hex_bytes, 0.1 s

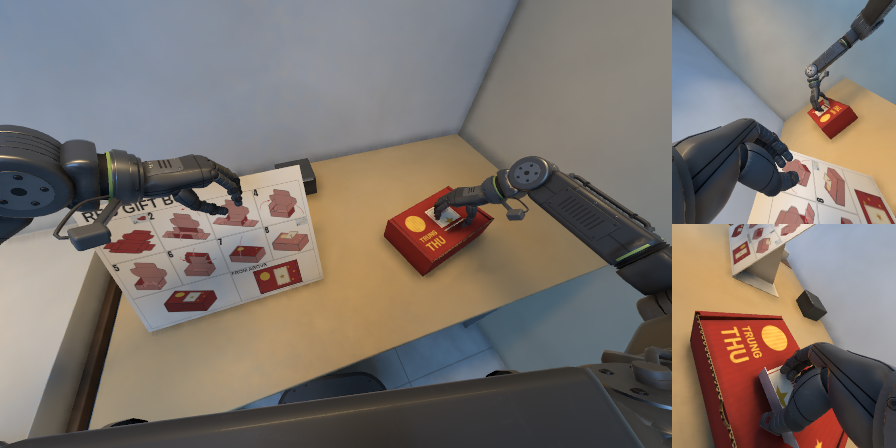R 311 488 393, 3 100 -2, -90 3 44, 52, tips 13 7 104, 18 72 105, 4 71 105, -11 72 102, -23 74 92. L -175 279 256, 28 94 20, -76 34 -55, 13, tips 12 -27 104, 17 -52 105, 4 -52 105, -10 -53 102, -23 -55 92. Base. Head -6 52. Camera 1360, 0 79 61, 100 0 0

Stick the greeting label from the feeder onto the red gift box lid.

7CA85E7FF800800800574800800800800800800800800800800800800800800800800800800800800800D5F800800800800800800800800800800800800800800800800800800800800
